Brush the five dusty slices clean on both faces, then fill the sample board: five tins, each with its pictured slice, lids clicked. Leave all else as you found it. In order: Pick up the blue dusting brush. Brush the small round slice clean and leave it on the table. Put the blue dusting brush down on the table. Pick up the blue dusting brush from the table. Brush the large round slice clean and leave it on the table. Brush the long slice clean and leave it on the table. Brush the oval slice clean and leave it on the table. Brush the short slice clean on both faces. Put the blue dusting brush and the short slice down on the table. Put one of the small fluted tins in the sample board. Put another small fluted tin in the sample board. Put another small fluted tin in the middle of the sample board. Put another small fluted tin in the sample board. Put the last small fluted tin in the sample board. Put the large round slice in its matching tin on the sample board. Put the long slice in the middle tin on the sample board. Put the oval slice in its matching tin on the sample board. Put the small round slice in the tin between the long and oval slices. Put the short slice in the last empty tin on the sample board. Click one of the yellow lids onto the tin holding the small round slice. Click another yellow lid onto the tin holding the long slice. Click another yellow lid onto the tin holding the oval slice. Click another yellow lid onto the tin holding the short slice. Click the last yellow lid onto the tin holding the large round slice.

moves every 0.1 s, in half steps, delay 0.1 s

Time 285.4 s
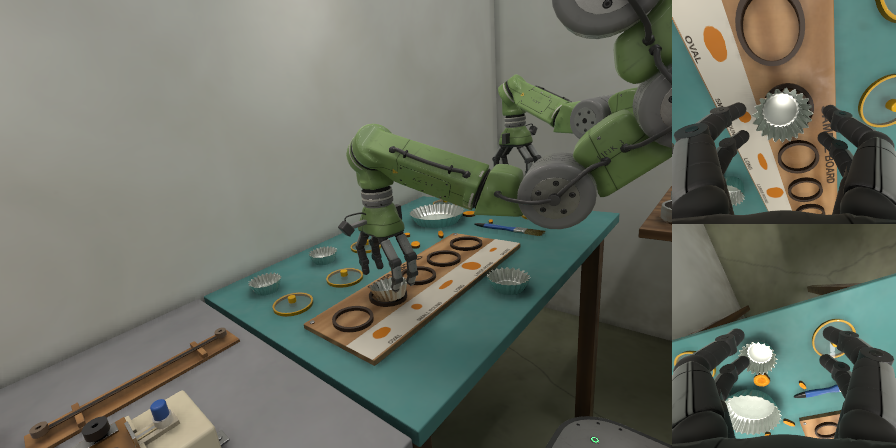C518 R633579553501600500547499412088t518448647i518552647m482552647r482448647e653535481 L514589428500600501451500587085t518551647i518450646m482449647r482551647e577545387

R404528509500498502500
R426520507
R460512504
R486504500
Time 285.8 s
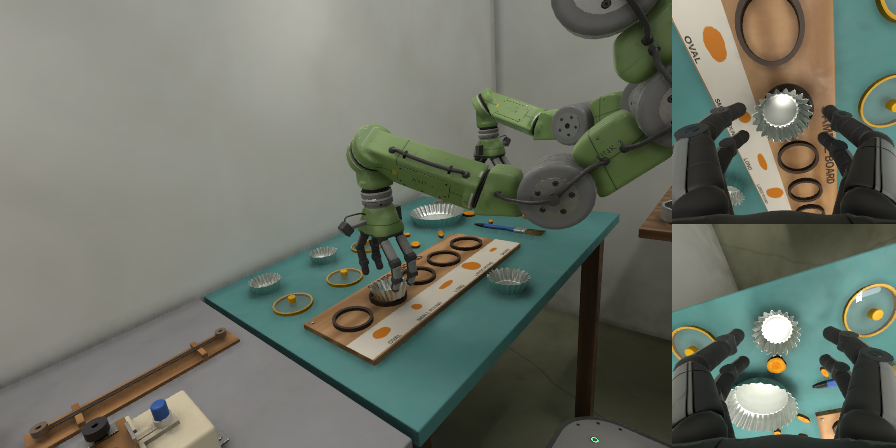C518 R615585556501600499548499412088t518448647i518552647m482552647r482448647e645536486 L514589428500600500451500587085t518551647i518450646m482449647r482551647e577545387

hold
hold
hold
hold
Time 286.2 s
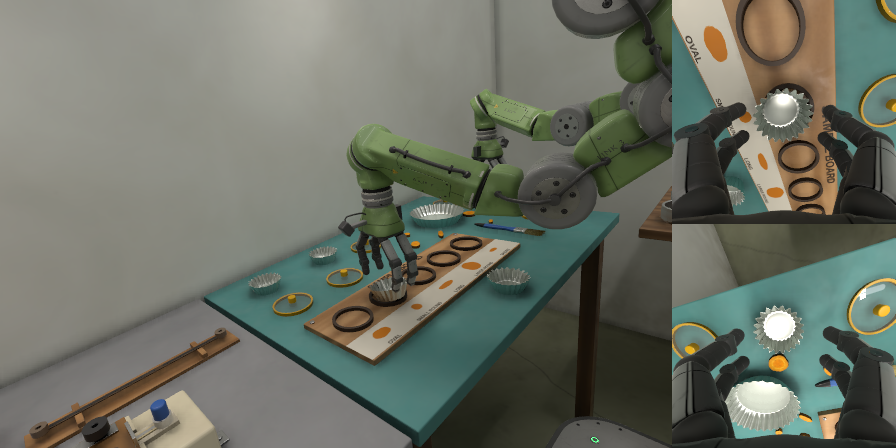C518 R614585555500600500548500412088t518448647i518552647m482552647r482448647e644537486 L514589428500600501451500587085t518551647i518450646m482449647r482551647e577545387

hold
hold
R502498500
hold
hold
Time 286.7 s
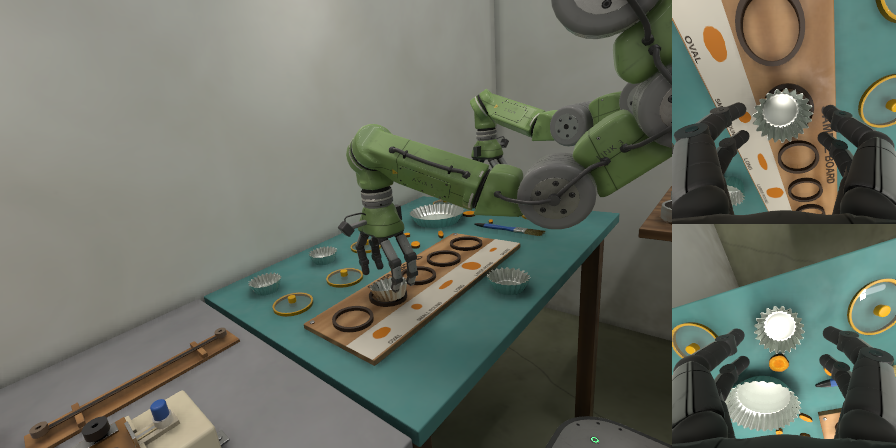C518 R614585556500600500548500412088t518448647i518552647m482552647r482448647e644537486 L514589428500600501451500587085t518551647i518450646m482449647r482551647e577545387

hold
R500534504500498500500 Lt500501500i500498500m500499500r500501500
R498568510
R500576510
R500560506502500502500 Lm500499500
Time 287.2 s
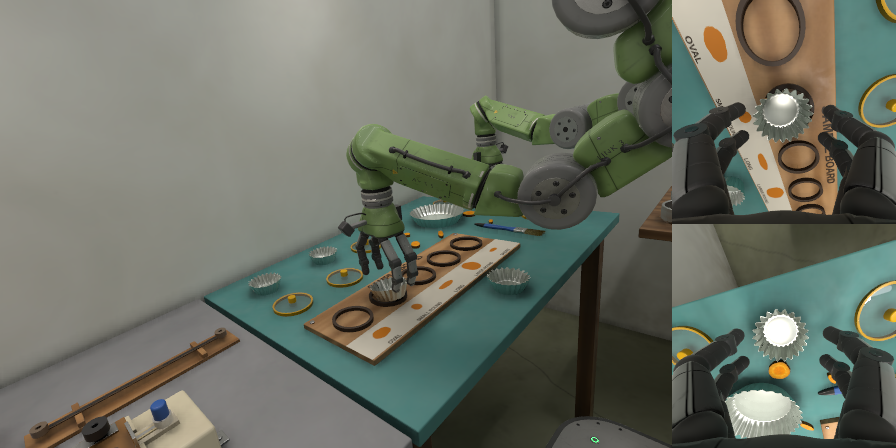C518 R614592557500600499549499413088t518448647i518552647m482552647r482448647e644539487 L514589428500600501451500587087t518552647i518448646m482449647r482551647e577545387

R500534502
hold
hold
hold
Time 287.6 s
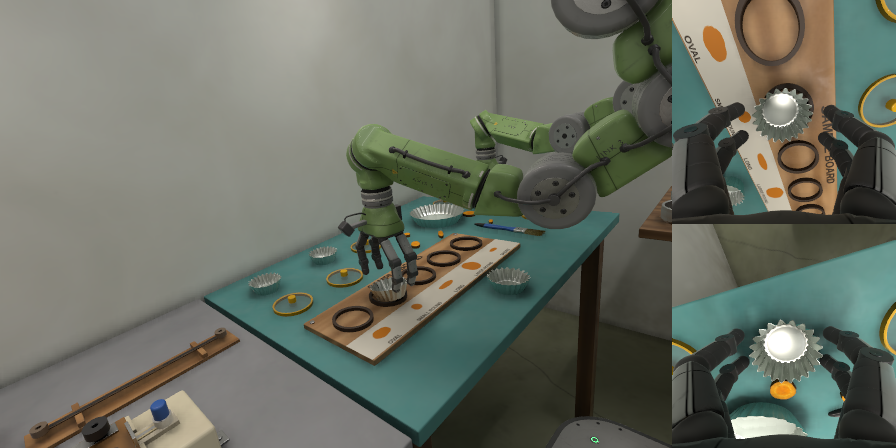C518 R613601558500600500549500413088t518448647i518552647m482552647r482448647e644542487 L514589428500600501451500587088t518552647i518448646m482448647r482551647e577545387

Rt500506500i500497500m500497500r500503500
Rt500508500i500492500m500491500r500508500
Ri500489500m500489500r500511500
Rt500503500i500495500m500495500r500505500
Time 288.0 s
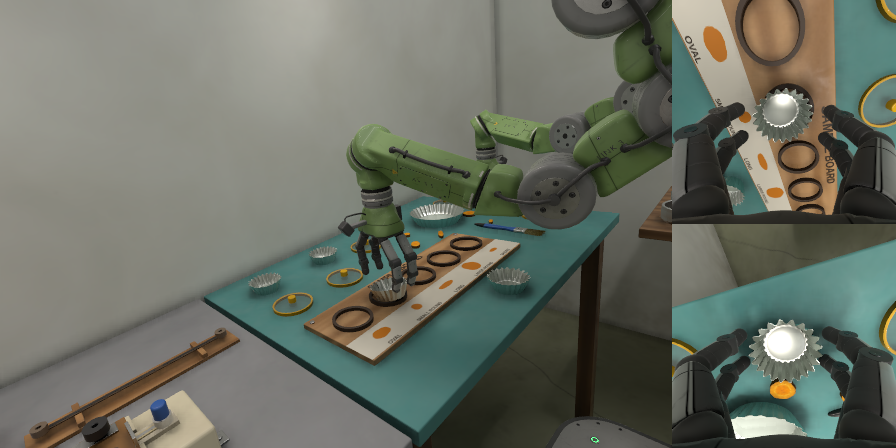C518 R613601558500600500549500413080t518453647i518549647m482549646r482451647e644542487 L514589428500600501451500587088t518552647i518448646m482448647r482551647e577545387

Rt500505500i500495500m500495500r500505500
Rt500501500i500493500m500492500r500507500
Rt500516498i500471494m500470494r500529494
Rt500501500i500498500m500498500r500502500
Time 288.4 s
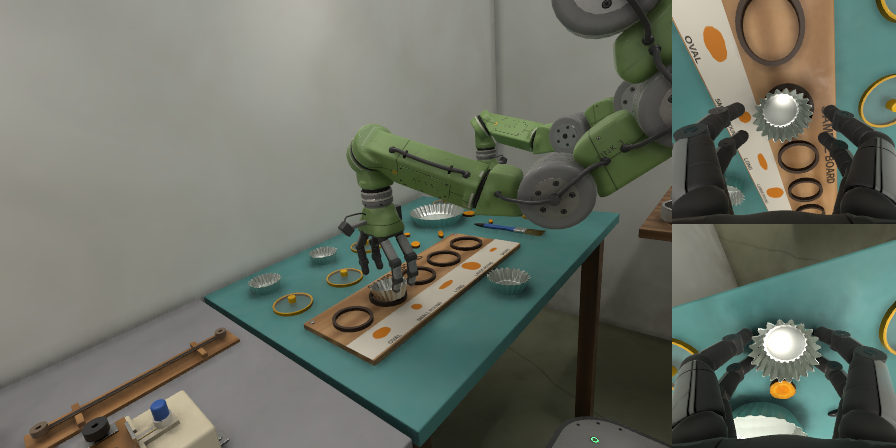C518 R614600558500600500549500413067t518458647i518541647m482540647r482459647e644542487 L514589428500600501451500587088t518552647i518448646m482448647r482551647e577545387

R500494498i500506500m500507500r500495500
R502474498i500509501m500511501r500492501
R500452496
R494436486i500501500m500502500r500498500
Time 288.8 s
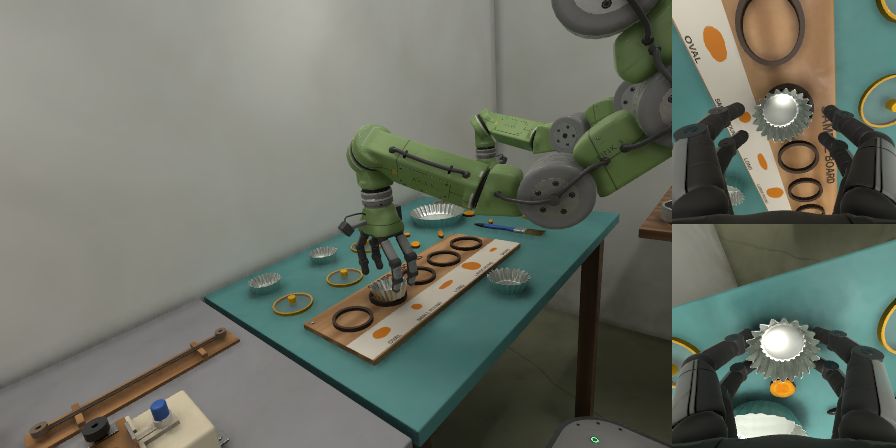C518 R614599558500600500549500413064t518460647i518539646m482539646r482461646e644542487 L514589428500600500451500587088t518552647i518448646m482448647r482551647e577545387

R484434470
R469456440t500501500m500499500
R455482415
R449498401
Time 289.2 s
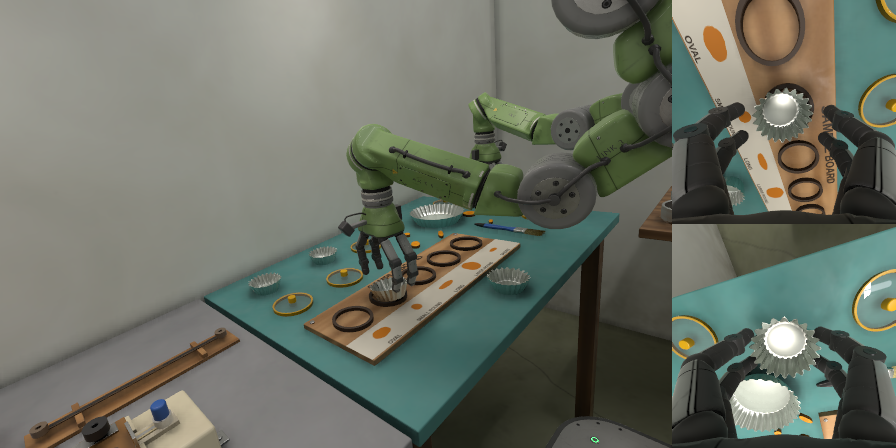C518 R610587552499600501549501413065t518459647i518541646m482541646r482459646e644539483 L514589428500600500451500587088t518552647i518448646m482448647r482551647e577545387

R447498399
R447500397
R447500399
R447500399
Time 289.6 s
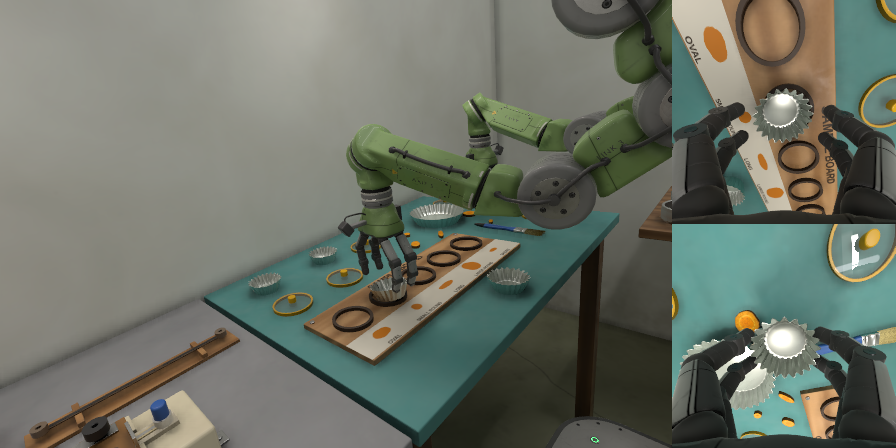C518 R599586531500600501549501413065t518460647i518541646m482541646r482459646e644543470 L514589428500600500451500587088t518552647i518448646m482448647r482551647e577545387

R445500399
R447500399
R447500399
R447500399
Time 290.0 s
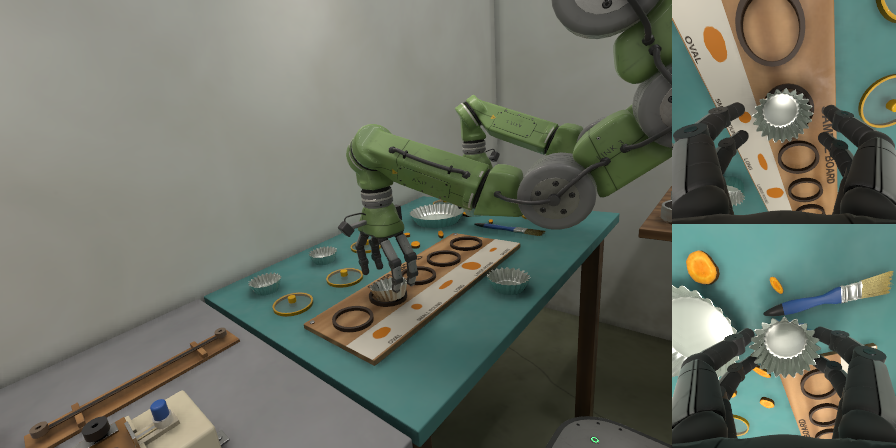C518 R588587510500600501549501413065t518460647i518541646m482541646r482459646e644545461 L514589428500600500451500587088t518552647i518448646m482448647r482551647e577545388

R447502399
R449502403
R453508411
R469530440
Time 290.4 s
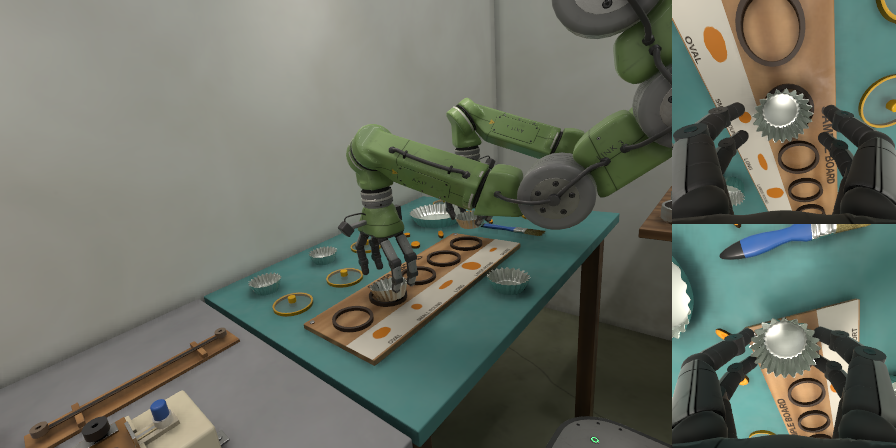C518 R577587490500600501549501413065t518460647i518541646m482541646r482459646e642546456 L514589428500600501451500587088t518552647i518448646m482448647r482551647e577545388

R484550470
R496548490
R500532498
R504516500
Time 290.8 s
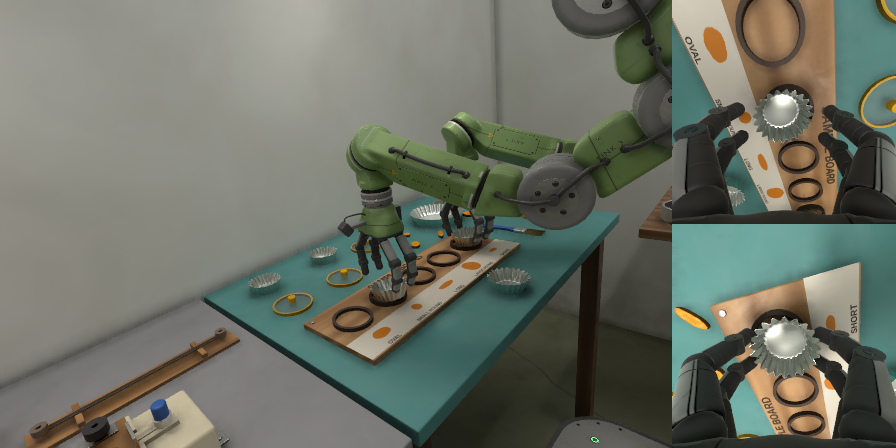C518 R572595481500600500549500413065t518460647i518541646m482541646r482459646e642551454 L514589428500600501451500587088t518552647i518448646m482448647r482551647e577545388

hold
hold
hold
Rt500496500i500503500m500503500r500497500
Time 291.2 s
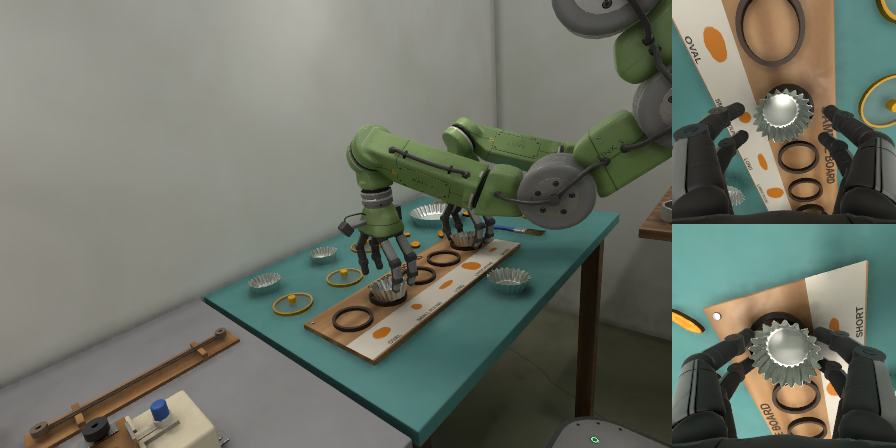C518 R572597481500600500549500413065t518460647i518541646m482541647r482459646e642552454 L514589428500600501451500587088t518552647i518448646m482448647r482551647e577545387

Rt500491500i500508500m500508500r500492500
Ri500508500
hold
hold
